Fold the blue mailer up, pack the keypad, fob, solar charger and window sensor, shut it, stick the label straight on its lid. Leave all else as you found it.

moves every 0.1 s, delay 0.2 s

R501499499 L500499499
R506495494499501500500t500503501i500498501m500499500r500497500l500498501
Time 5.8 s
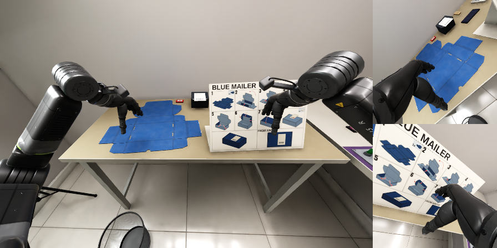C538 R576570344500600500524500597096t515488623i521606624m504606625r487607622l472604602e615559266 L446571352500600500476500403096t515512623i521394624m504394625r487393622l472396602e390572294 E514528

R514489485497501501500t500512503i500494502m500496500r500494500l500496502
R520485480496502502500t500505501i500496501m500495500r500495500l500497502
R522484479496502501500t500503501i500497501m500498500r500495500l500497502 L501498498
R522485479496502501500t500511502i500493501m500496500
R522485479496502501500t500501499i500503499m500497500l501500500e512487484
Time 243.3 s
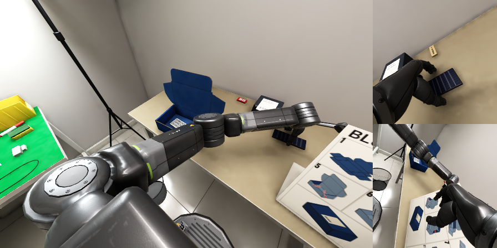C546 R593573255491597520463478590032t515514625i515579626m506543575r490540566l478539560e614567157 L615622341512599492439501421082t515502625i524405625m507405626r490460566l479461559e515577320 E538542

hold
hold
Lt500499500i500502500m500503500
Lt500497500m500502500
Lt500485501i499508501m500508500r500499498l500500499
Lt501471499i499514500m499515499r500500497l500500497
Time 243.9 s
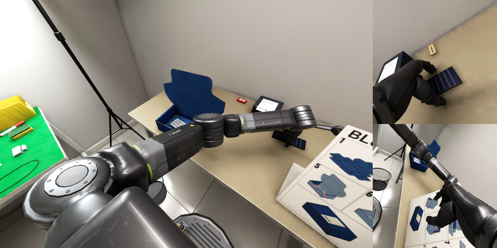C546 R593574255491597520463478590032t515514625i515579626m506543575r490540566l478539560e614567157 L615624342512599493439502421081t515501625i524406625m507405625r490460566l479461559e514577320 E538542

Lt501470498i499515500m499517499r500500497
Lt501482498i500506500m500508499r500500497l501499497
Lt500515499i501490500m500490501r500500502l500500502
Lt500518498i501488499m500489501r500500502l500501503
Lt499520498i500489499m500488501
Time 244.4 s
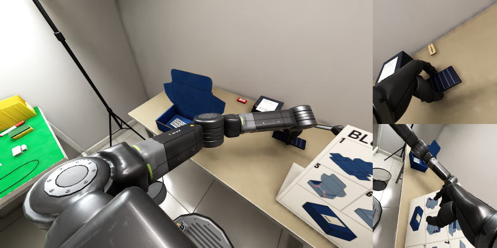C546 R593573255491597520463478590032t515514625i515579626m506543575r490540566l478539560e614567157 L615624341511599492439501421054t515485625i523416626m506416625r490460562l479460556e515577320 E538542

Lt500508499i500498499m500489500r500500502
Lt500499500
Lt500496501m500493500
Lt500496500i500501500m500499500
Lt500489501i499506501m500506501r500500499
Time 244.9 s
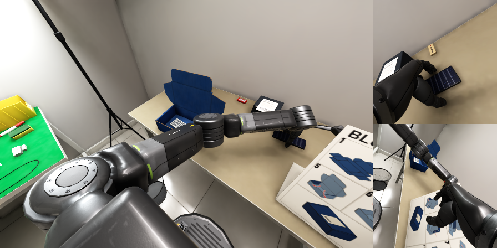C546 R593574255491597520463478590032t515514625i515579626m506543575r490540566l478539560e614567157 L615624341512599493439501421081t515502624i524407625m506406625r490460566l478461559e515577320 E538542

Lt501478500i499512501m500512500r500500497l501499498
Lt502468497i499517500m500518499
Lt500506500i500498500m500504500r500500501l500500501
Lt499509500i501498500m500499501
Lt499502500m500499501
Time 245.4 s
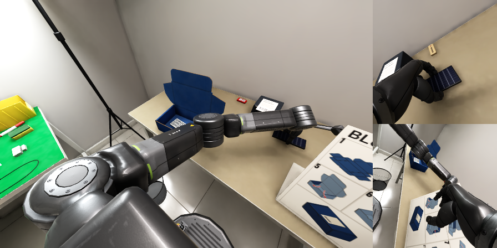C546 R593574255491597520463478590032t515514625i515579626m506543575r490540566l478539560e614567157 L615624342512599493439501421055t516484625i523416626m507414625r490460564l479461558e514577320 E538542

Lt500502499m500502500
Lt500501499i500498499m500501500
Lt500495500i499502500m500504500r500500499l501500499
Lt501487500i499505500m500507500r500500497l501500497
Lt501478498i499511500m499512499
Lt501478496i499511499m499514498r500500497l501500497
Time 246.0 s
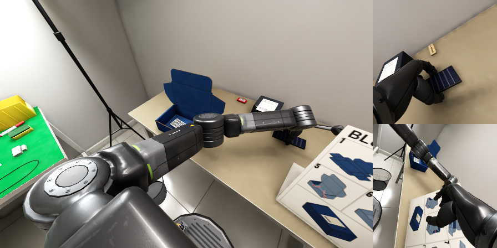C546 R593574255491597520463478590032t515514625i515579626m506543575r490540566l478539560e614567157 L615624342512599493439501421059t515488624i524414626m507415625r490460566l479461559e514577320 E538542

Lt502468491i499517498m499519495r500500497l501500497
Lr500500497
L499499499t503466490i499520497m499523495r500500497l500500498
L499496499t503469492i499519498m500521496r500500497l500500498
L499489499t502473493i499516498m500519497l500499498e501490504
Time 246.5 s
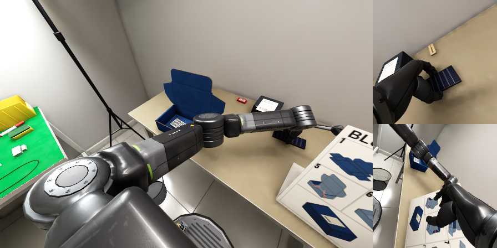C546 R593574255491597520463478590032t515514625i515579626m506543575r490540566l478539560e614567157 L615624342512599493439501421052t515483624i523416626m506416625r490460561l479461555e514577320 E538542

L499481500t501477495i500512499m500515497r500499498e500483507
L498477500t501484497i500509499m499512498l500499499e500480507
L498472500t501488498i500506500m499509499r500499499l500499499e500477507
L498477500t501492499i500503500m500507500r499499499e501481505
L498488499t501493499i500501500m500505500l500499499
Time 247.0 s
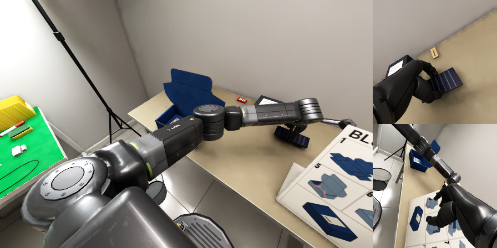C546 R593573255491597520463478590032t515514625i515579626m506543575r490540566l478539560e614567157 L615616341512599492439501421044t515481624i524423625m506422625r491460558l479460552e514571322 E538542

L499496499t500496499m500505499r499498500l500499500
Lt500497500i500498500m500505499r500499501l500500501
Lt500498500m500504499r500500503l501501503
L499503500t500498500i500498500r500501503l501501503
L499511500t500498499r500501503l501501503e501500498
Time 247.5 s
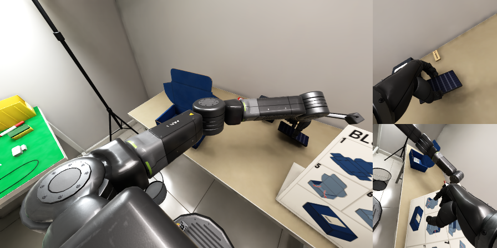C546 R593573255491597520463478590032t515514625i515579626m506543575r490540566l478539560e614567157 L615612341511599492439501421044t516482625i524424625m506422626r490458558l478459552e514566324 E538542

L498515500r500500503l500501503e501500499
L498513500t499498499r500500503
L498511500l500500502
L499509499t500498500
L499507499t500503501m500497500r500500502l500500502
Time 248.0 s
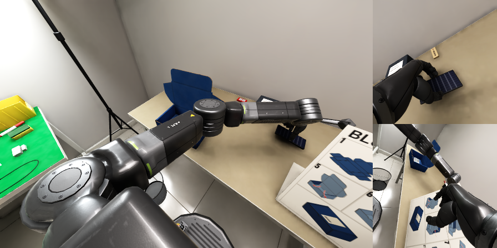C546 R593573255491597520463478590032t515514625i515579626m506543575r490540566l478539560e614567157 L615618342512599492439501421044t515482624i524422625m506423626r490459563l479461557e514567323 E538542

L499506500r500500502
L499505500t500506500i500496500m500494500
Lr500501501l501500501
Lt500504500r500501501
Lt500504500
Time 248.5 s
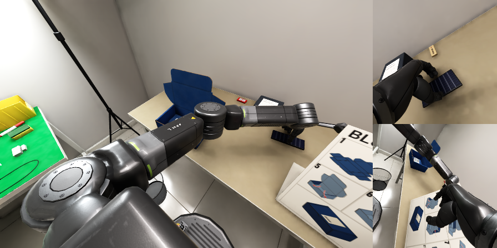C546 R593573255491597520463478590032t515514625i515579626m506543575r490540566l478539560e614567157 L615622341512599492439501421050t515485624i524420625m506420625r490459565l478461559e515569323 E538542

Lt500507500i500497500m500497500
Lt500507500
Lt500507500
Lt500501500
Lt500502500i500497500m500497500
hold
